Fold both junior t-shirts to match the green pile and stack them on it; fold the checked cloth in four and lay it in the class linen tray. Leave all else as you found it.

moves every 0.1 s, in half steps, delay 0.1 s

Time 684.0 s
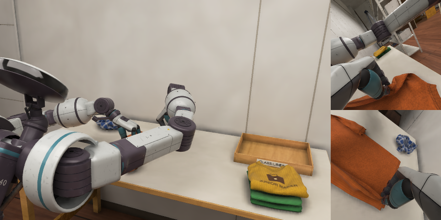C517 R510657653534593488424535555000t521547654i531563655m506561654e518610538 L465651589525596490411527536000t520453654i528435655m505439653e321634611

R484516513494500491500 L480532515499502496500
R487514510495500493500 L485528510497502497500
R490510508 L490520506
R495508504499500498500 L494512502499500498500
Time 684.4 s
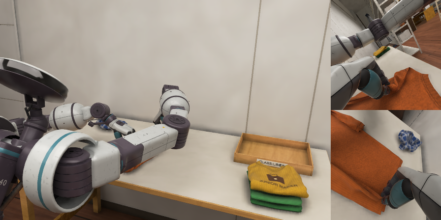C517 R507660655539591484426541553000t521547654i531563655m506561654e513610543 L461658592528595488412530537000t520453654i528435655m505439653e315639608

hold
hold
hold
hold
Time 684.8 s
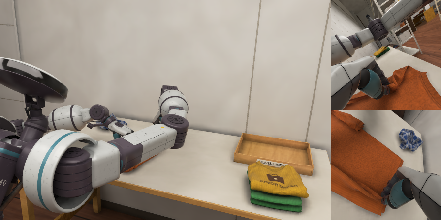C517 R507661656540590483427542553000t521547654i531563655m506561654e512610544 L460659592529595488412531537000t520453654i528435655m505439653e314641608

hold
R498500501 L496500501501500502500
R495500504 L493500503
R492500507501500502500 L489500504501500502500
R490500508 L487502505501500502500
R491500506503500501500 L487500505501500504500
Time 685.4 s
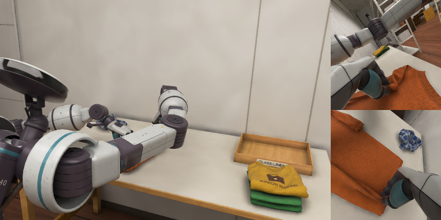C517 R505661657539591484426541553000t521547654i531563655m506561654e511610544 L459659592528595488412530537000t520453654i528435655m505439653e313640608

R491500506503500503500 L487500505e490488502
R493500505 L489500504501500502500
R493502505 L491500504501500502500
R495500504 L494498502
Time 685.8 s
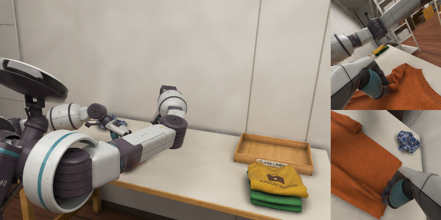C517 R504661658537591485426539554000t521547654i531563655m506561654e510611545 L456659593526596489412528537000t520453654i528435655m505439653e310638608

hold
L500500500
hold
hold
hold
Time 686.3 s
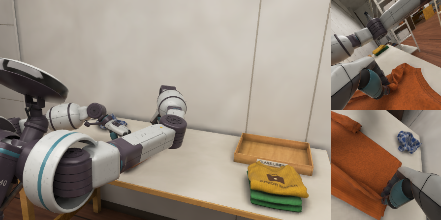C517 R503661658538591485426539554000t521547654i531563655m506561654e510611545 L455659594525596489411528537000t520453654i528435655m505439653e310638608

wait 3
R498500501501500502500t503520493i498488495m501497498 Lt503481493i501514495m501501499
R499500503502500506500t502507497i499501499m500507500 L498500501501500502500t503494497i501501499m500492501
R499500503505500507500t501491499i499515501m500514500 Lt502509499i501487499m500482501
R496500501506500509500t501487499i500516500m500520501 L498500501501500504500t501514500i500482499m500481501
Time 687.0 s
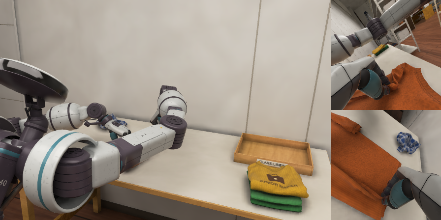C517 R503661659535593486425537554000t520546654i530563655m506564653e510611545 L455659594525596489411527537000t520453653i530434656m506435653e310638608

R494498502506498509500t502484500i500521500m500518501 L496502501502500506500t501517500i500483498m500485501
R495498504506498510500t500491500i500513499m500510501 L494500502t500509501i500490500m500493501
R495500504506498510500t500497500i500506499 L493500503503498503500t500503500i500497500
R493502503506498510500e511506489 L493500505504498505500
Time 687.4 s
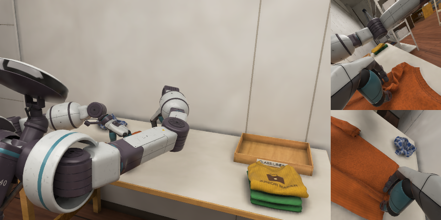C517 R501661659529595491422529555031t522532653i530584655m506583655e512613543 L454659594522597491410524537031t521468653i530417654m506417654e310637608

R491500504509500511500i500499500 L493498505502500506500t500499500
R493498505509500511500 L491498504502502506500
R493502505508498510500 L489500504502500506500
R490500506508498510500 L490500506503500507500
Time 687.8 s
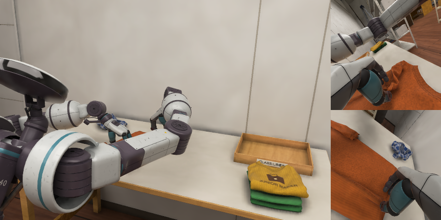C517 R499661661521598497419519556030t521532653i530583655m506584655e514615541 L452659595518598493410520538030t521467653i530417654m506417655e310635608

R488502507509498511500 L488500507503500507500
R490502506509498511500 L488498507502500506500
R488502507508500510500 L486498508502500506500
R486498508509500511500 L485498510503500507500
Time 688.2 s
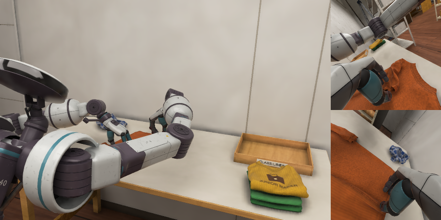C517 R496661662513599503418509556030t521532653i530583655m506584655e516619540 L449659597514599495409515538030t521467653i530417654m506417655e309633609

R484500509511500511500 L483498511503500507500
R485502510511500511500 L481496512503500507500
R484500509508500510500 L485494510503500507500
R486498508507500506500 L487494510503500507500
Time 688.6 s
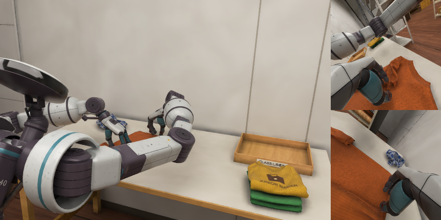C517 R493661665506599510417499556030t521532653i530583655m506584655e517623538 L445658599509600497408509538030t521467653i530417654m506417655e308631609

R488490507 L490488508503500507500e501478504
R490482506502502499500 L492480507502500506500e504474505
R491472504 L496472506502500506500
R493468503499502498500 L497468508502500506500
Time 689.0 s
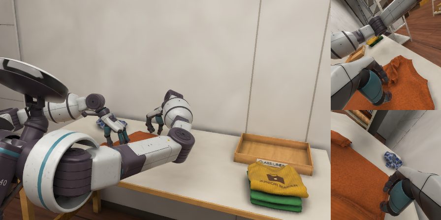C517 R490658666504599512418497557030t521532653i530583655m506584655e517623538 L443655601504600499408504539030t521467653i530417654m506417655e308626610

R495464504499502496500e498470505 L499466507502500506500
R497464503499502496500 L500466504501500504500
R498468501 L501472502
R499480498499500498500 L501480502501500502500
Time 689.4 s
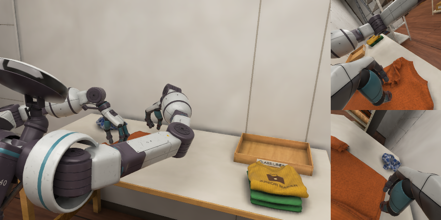C517 R489650667507599512419499558030t521532653i530583655m506584655e516618539 L442648603501600500408501539030t521467653i530417654m506417655e311622611

R500490500 L501490502
hold
L500500500
hold
R498500501t500499500i500502500m500501500 Lt500502500i500498500m500498500
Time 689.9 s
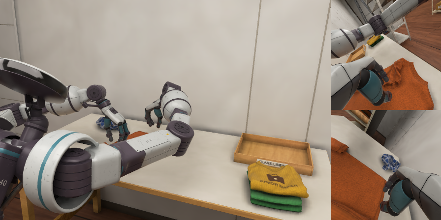C517 R489648667507599511419499558030t521532653i530583655m506584655e516616540 L442646603500600500408500539030t521467653i530417654m506417655e312620611

R488500507502502499500 L494500507t500505500i500495500m500495500
R476500514501504497500 L488500518t500507500i500494500m500493500
R461502522501504497500 L481502527i500495500m500495500
R453500528503506497500 L479502532500498500500
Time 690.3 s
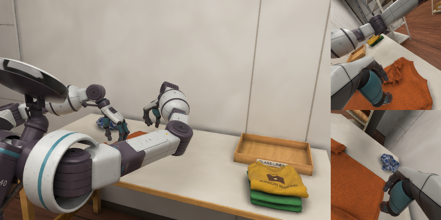C517 R486648669508599512420500559033t521531653i530585655m506584655e515616541 L441646605500600500408500539041t521473653i530411654m506411655e310621611

R455500527503506497500 L477502533e481496495
R456498524502504499500 L479500532e483494496
R460500523502504499500 L480500530e483498496
R461502522502504499500 L481502529e483500496
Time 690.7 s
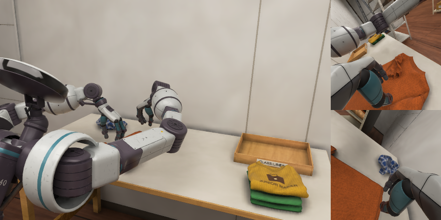C517 R476648675510599513422500563033t521531653i530585655m506585655e509615545 L436646612500600500407500538044t521474653i530410654m506410655e306620610

R465500520 L481504529
R469500519502502499500 L483504526
R471502518e481490516 L484504526
R474506517 L486508525
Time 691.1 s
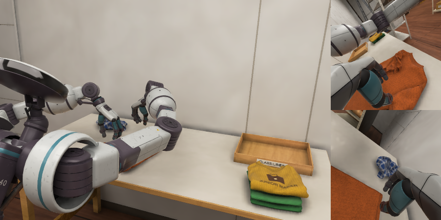C517 R468649679511599513423500564033t521531653i530585655m506585655e504615549 L432647618500600500407500538044t521474653i530410654m506410655e304621609

R476518516500500500500 L486520523500502500500
R481534512498500501500 L487530520500504500500
R487536510 L491532516500504500500
R490528508 L494524513500504500500
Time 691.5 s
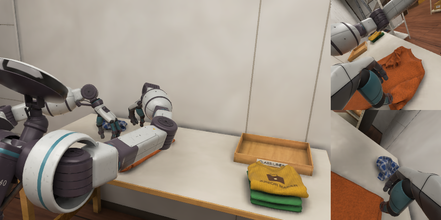C517 R463654682511599512423500564033t521531653i530585655m506585655e500615552 L429652623500600500408500540044t521474653i530410654m506410655e302623608

R495516504 L496512506
hold
R501500497
R501500497498500501500
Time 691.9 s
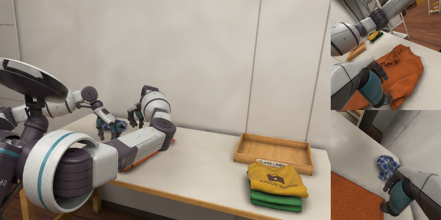C517 R462657683511599513423500564033t521531653i530585655m506585655e498618553 L428654624500600500409500541044t521474653i530410654m506410655e301625608

hold
hold
R500506500 L500508500
R500512500 L500516500
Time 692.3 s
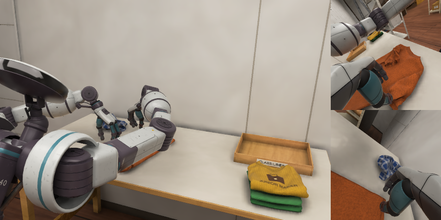C517 R462657682510599512423501564033t521531653i530585655m506585655e498617553 L428654624500600500409500541044t521474653i530410654m506410655e301625608

R501518502 L498522501
R501518502 L499522503
R500520500 L498522501e497502499
R499518498 L498522501
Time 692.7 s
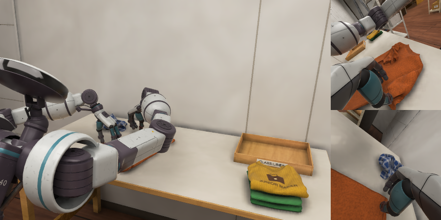C517 R463660683510599512423501564033t521531653i530585655m506585655e498619553 L428659624500600500409500541044t521474653i530410654m506410655e301627607

R500518500 L498520501
R500514500 L500518500
R500510500 L500512500
hold
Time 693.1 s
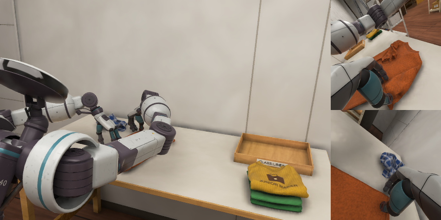C517 R462664682510599512423501564033t521531653i530585655m506585655e498621553 L427663624500600500409500541044t521474653i530410654m506410655e300628607

hold
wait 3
R500502500
R501504502
R501506502
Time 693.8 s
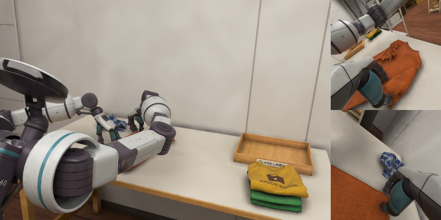C517 R462664682511599512423501564033t521531653i530585655m506585655e498622553 L427663624500600500409500541044t521474653i530410654m506410655e300628607

R500506500
R500506500
R501508502
hold
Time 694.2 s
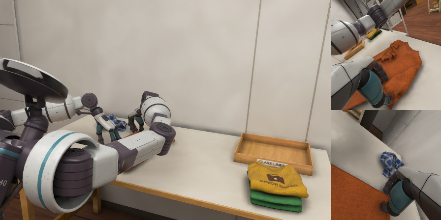C517 R463665683510599512423500564033t521531653i529585655m506585655e498622553 L427663624500600500409500541044t521474653i530410654m506410655e300628607

hold
R502508499
hold
hold
